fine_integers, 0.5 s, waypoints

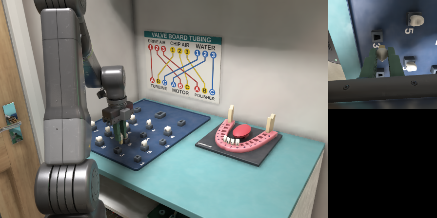R 426 203 74, 0 0 -100, 100 0 0, 18. Base. Camera -256 -512 595, 73 55 -40, 59 -81 -4
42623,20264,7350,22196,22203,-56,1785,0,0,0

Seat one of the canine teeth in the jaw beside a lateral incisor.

49822,9574,10723,19380,24757,-72,0,7,-1,-3
